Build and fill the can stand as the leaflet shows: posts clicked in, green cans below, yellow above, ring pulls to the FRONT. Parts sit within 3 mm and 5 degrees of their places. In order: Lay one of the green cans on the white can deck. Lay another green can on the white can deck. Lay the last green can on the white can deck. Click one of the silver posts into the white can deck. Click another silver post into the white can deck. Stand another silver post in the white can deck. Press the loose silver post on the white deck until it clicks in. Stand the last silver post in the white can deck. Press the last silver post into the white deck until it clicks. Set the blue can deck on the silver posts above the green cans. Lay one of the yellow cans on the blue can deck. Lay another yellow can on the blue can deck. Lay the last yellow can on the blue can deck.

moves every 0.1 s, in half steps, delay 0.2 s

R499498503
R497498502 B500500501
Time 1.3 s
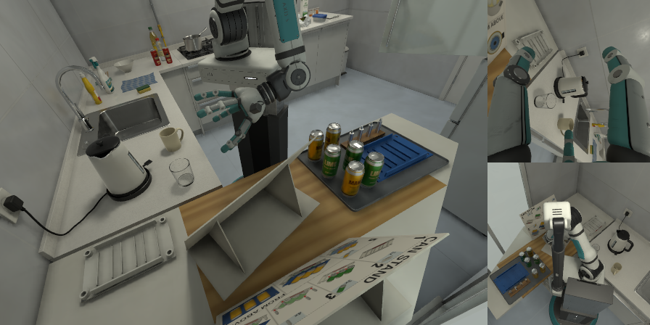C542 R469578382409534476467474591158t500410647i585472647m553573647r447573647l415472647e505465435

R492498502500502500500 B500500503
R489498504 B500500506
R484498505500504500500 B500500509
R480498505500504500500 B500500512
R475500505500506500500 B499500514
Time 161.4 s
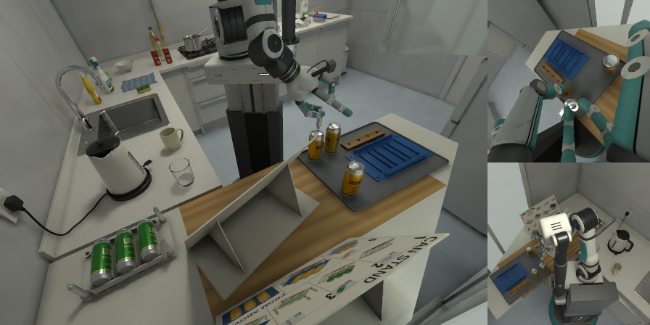C542 R545584399567574504426567495031t500477647i613463629m514519647r486519647l387463629e490453451

R398502453500512500500
R398502453498512501500m495499499
R396504454498514501500
R397506456501516502500r504500499
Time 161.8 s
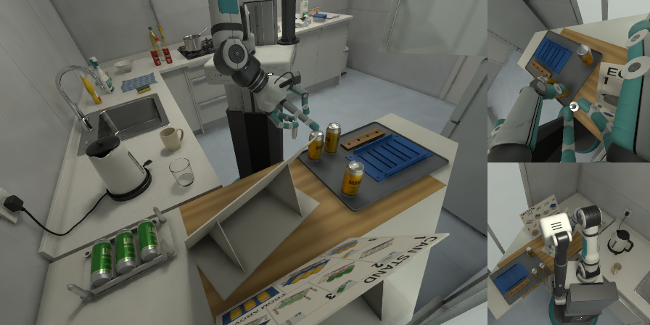C542 R523584388567574500426567501031t500477647i613463629m514519647r486519647l387463629e482455446

R398506458501518502500
R397506459498520501500
R396508462498522501500
R396508462500522500500
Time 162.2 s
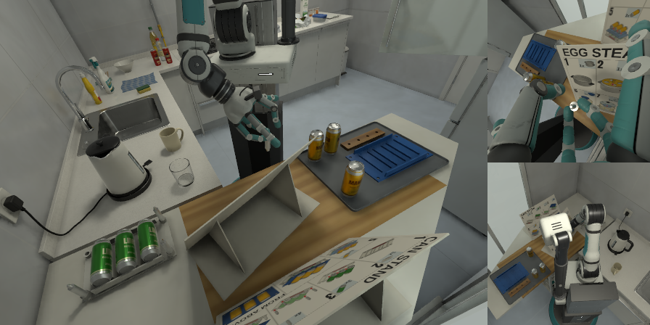C542 R501586378566574492426567510031t500477647i613463629m514519647r486519647l387463629e473458441

R397510463500524500500
R395512464498526501500
R396512466499528503500
R396512466501530502500r505500498
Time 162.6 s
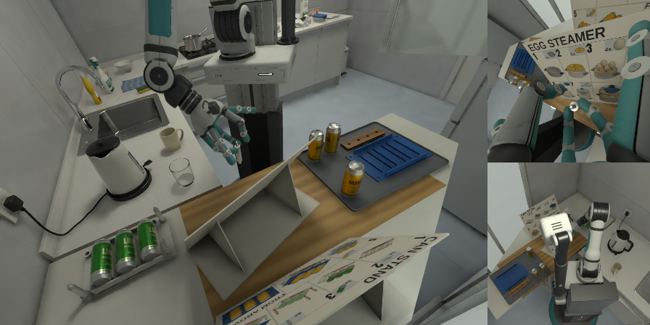C542 R479588369564574480430567522031t500477647i613463629m514519647r486519647l387463629e463462438

R396514466500532500500
R395514467498532501500m495500498
R396514469499534503500
R397516471501536502500
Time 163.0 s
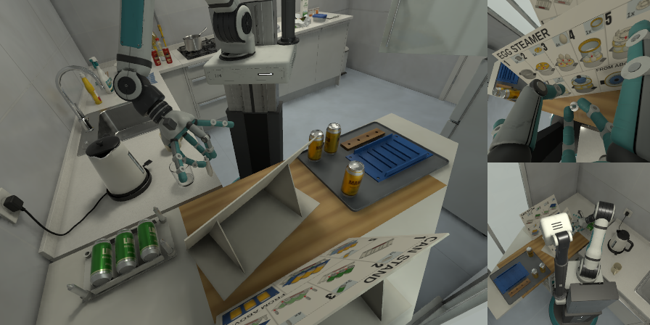C542 R457591360558574467436567537031t500477647i613463629m514519647r486519646l387463629e453467435

R397518471500538500500
R397518471498538501500
R398518472498540501500r505499499
R398520472499540503500
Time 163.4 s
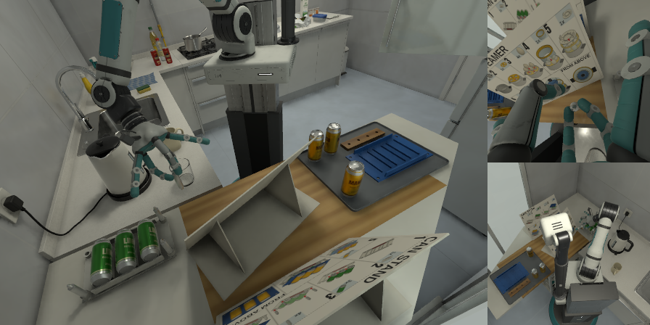C542 R434595353548574453448567553031t500477647i613463629m514519646r486519646l387463629e445472434

R399522474499542503500
R397522475498544501500m494499499
R397522475500544500500
R400524476501546502500
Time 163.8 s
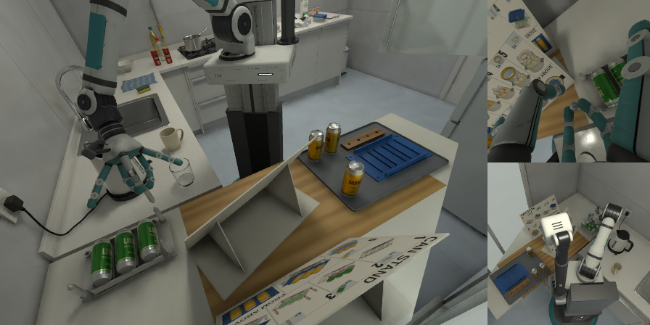C542 R411600346531574441466567566031t500477647i613463629m514519646r486519647l387463629e437478433

R400526476499546503500
R400526476499548503500
R400528476501550502500
R402532476500550500500r506498498
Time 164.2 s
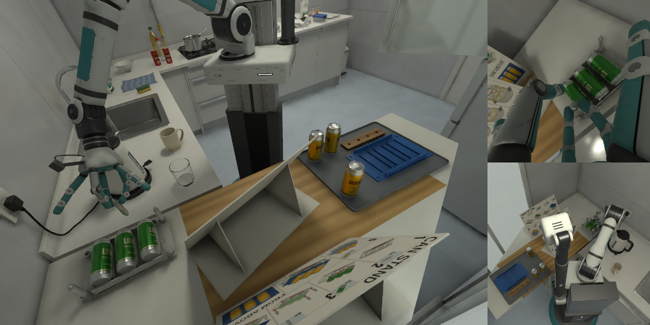C542 R389606340510574434489567574031t500477647i613463629m514519647r486520647l387463629e432486430

R408534478498548501500m495498498
R413534479499544503500
R427534483499534503500
R442534485501522502500
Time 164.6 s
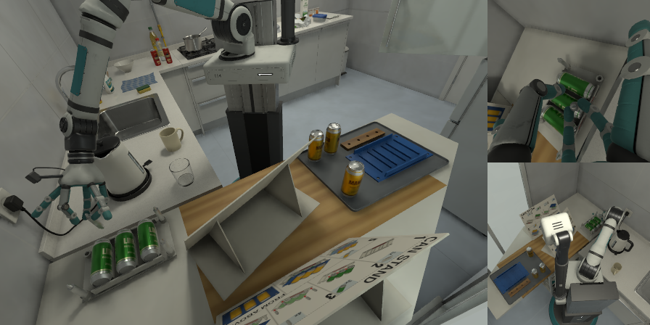C542 R367613335487575435516567573031t500477647i613463629m514519647r486519647l387463629e427497426

R459530489501512502500
R478522494
R495512499
Rm494499498
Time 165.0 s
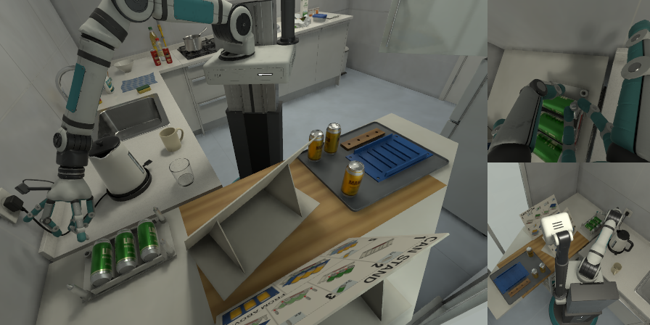C542 R355621332477575438526566570031t500477647i613463629m514519647r486519647l387463629e424506424

hold
hold
R501498502
hold
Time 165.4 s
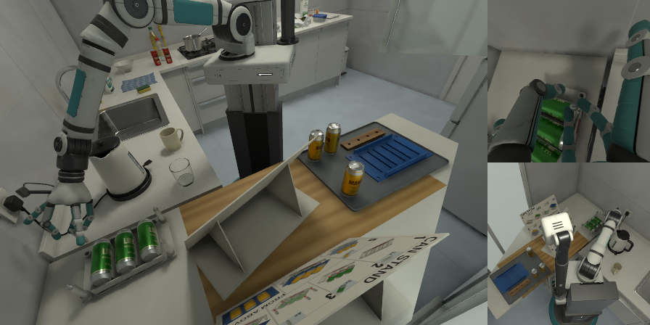C542 R354622332477575438525566570031t500477647i613463629m514519647r486519647l387463629e424507424

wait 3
R504496502
R506496503
hold
hold
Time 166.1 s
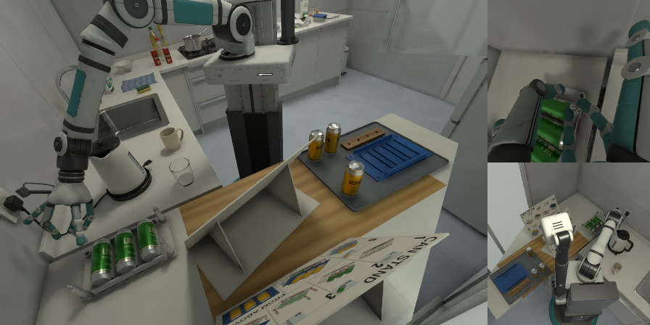C542 R355622332477575438525567570031t500477647i613463629m514519647r486519647l387463629e424506424

hold
R497502488
R494506474
R494512474498500501500
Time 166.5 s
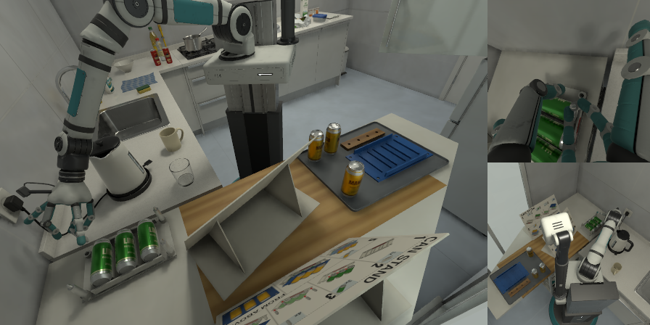C542 R354622330477575438525566570031t500477647i613463629m514519647r486519647l387463629e424507423

R496516481
R499518491
R502520499
R502518503
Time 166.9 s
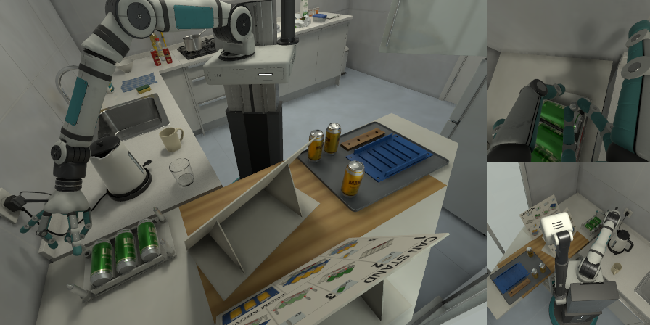C542 R353626326477574437525567570031t500477647i613463629m514519647r486519647l387463629e423513421

R501516502
R501512502
R501510502m494500497r506498498
R502504503
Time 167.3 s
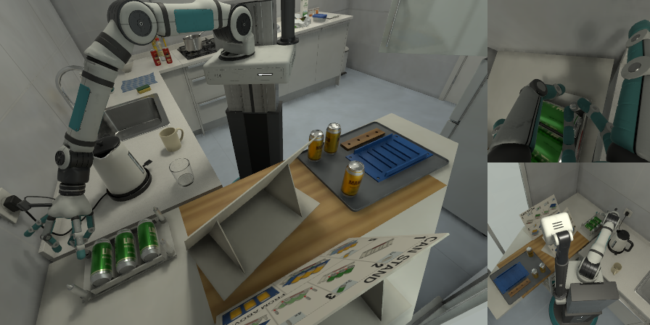C542 R353630326477574437525567570031t500477647i613463629m514519647r486519647l387463629e423517421

R502500503
hold
Rm494499499
hold
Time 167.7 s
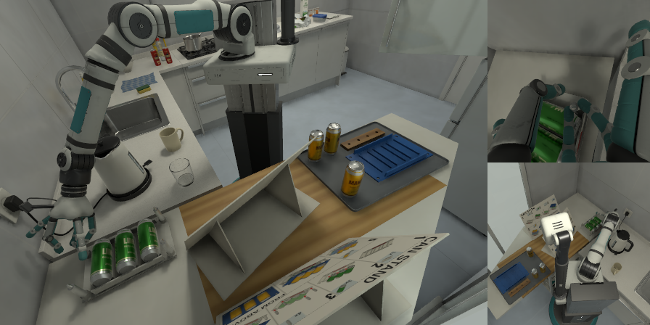C542 R353631326477574437525567570031t500477647i613463629m514519646r486519647l387463629e423517421

hold
hold
hold
Rt500496500m496502499r503501499
